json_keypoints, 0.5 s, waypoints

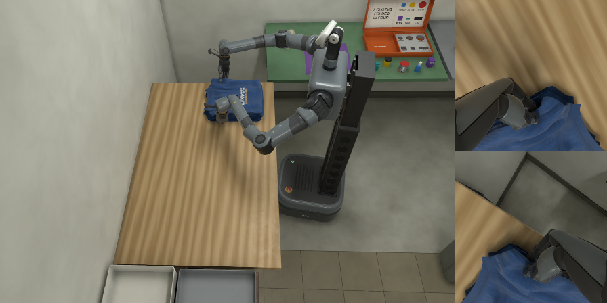R 669 -225 65, -6 85 -52, 4 -52 -86, 0, tips 17 34 125, 24 51 125, 6 52 125, -13 48 122. L 615 37 66, 26 -82 -51, 16 -49 86, 0, tips 16 -36 125, 24 -52 125, 6 -52 127, -13 -47 121. Base. Camera 167 1461 1758, 16 -56 -81, -97 -22 -5
{"right": {"points": [676.4, -327.3, 126.6, 668.7, -219.6, 73.3, 669.5, -230.1, 55.8], "thumb": [16.8, 34.3, 124.5], "index": [23.8, 50.6, 125.0], "middle": [5.6, 51.9, 125.5], "ring": [-12.6, 47.9, 121.5]}, "left": {"points": [583.5, 135.6, 127.5, 616.2, 32.6, 74.3, 613.1, 42.4, 57.2], "thumb": [16.4, -36.1, 124.9], "index": [23.9, -52.5, 125.4], "middle": [5.6, -51.9, 126.7], "ring": [-12.6, -47.4, 121.4]}, "base": [0.0, 0.0, 0.000]}

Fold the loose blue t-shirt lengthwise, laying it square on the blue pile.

{"right": {"points": [671.2, -305.8, 126.2, 663.5, -198.1, 72.8, 664.3, -208.4, 55.7], "thumb": [20.8, 67.3, 109.9], "index": [21.8, 31.6, 116.0], "middle": [5.6, 41.1, 119.5], "ring": [-12.2, 48.2, 120.5]}, "left": {"points": [584.8, 119.6, 127.4, 617.5, 16.6, 74.3, 614.4, 26.4, 57.1], "thumb": [21.3, -71.2, 109.1], "index": [22.8, -34.2, 117.2], "middle": [5.6, -38.4, 120.2], "ring": [-12.1, -47.2, 121.3]}}
